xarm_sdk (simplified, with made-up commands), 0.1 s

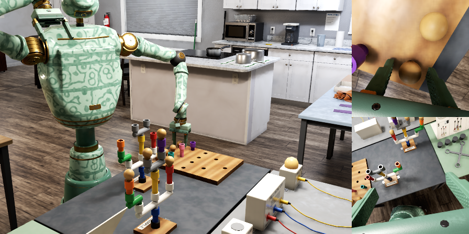R 291 -204 640, 61 14 -78, 22 -98 0, 110. L 220 455 20, -1 0 -100, -86 -51 1, 54. Base. Camera 1771 -721 781, -77 57 -30, 59 81 1
right.set_servo_cartesian([290.9, -203.6, 639.7, -179.8, -38.5, 12.7])
right.set_gripper_position(850)
left.set_servo_cartesian([219.7, 454.7, 20.3, 179.5, 0.1, -59.3])
left.set_gripper_position(414)
base.move(0.0, 0.0, 0.0)

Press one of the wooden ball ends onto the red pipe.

right.set_servo_cartesian([291.3, -203.8, 639.6, -179.8, -38.5, 12.7])
left.set_servo_cartesian([220.0, 454.6, 19.9, 179.5, 0.0, -59.3])
left.set_gripper_position(73)
base.move(-0.1, 0.1, 0.0)
